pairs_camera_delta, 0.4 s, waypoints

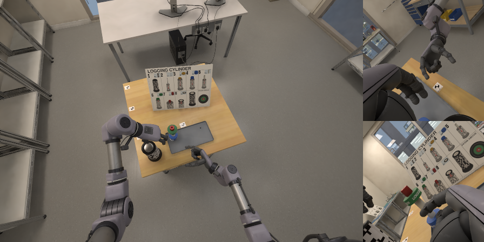R 34 195 784, -99 4 15, 3 -91 42, 54, tips 15 -1 124, 25 93 126, 5 44 75, -11 40 66, -27 38 59. L -133 106 719, 0 41 91, -100 2 -1, 67, tips 15 -5 124, 24 -88 125, 5 -88 125, -11 -40 66, -27 -37 59. Base. Head -11 66. Camera 1802, 0 -41 -91

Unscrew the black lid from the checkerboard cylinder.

R: position x=+1 y=-1 z=+0 rotation rx=+0.0 ry=+0.0 rz=+0.0 grip=-1 thumb thumb_x=+0 thumb_y=+0 thumb_z=+0 index index_x=+0 index_y=+1 index_z=+0 middle middle_x=+0 middle_y=+0 middle_z=+0 ring ring_x=+0 ring_y=+0 ring_z=-1 little little_x=+0 little_y=+0 little_z=+0 | L: position x=+1 y=+0 z=+0 rotation rx=+0.1 ry=+0.1 rz=-0.1 grip=+1 thumb thumb_x=+0 thumb_y=+0 thumb_z=+0 index index_x=+0 index_y=+0 index_z=+0 middle middle_x=+0 middle_y=+0 middle_z=+0 ring ring_x=+0 ring_y=-1 ring_z=+0 little little_x=+0 little_y=+0 little_z=+0 | base forward=-8 left=+73 turn_left=-3.7
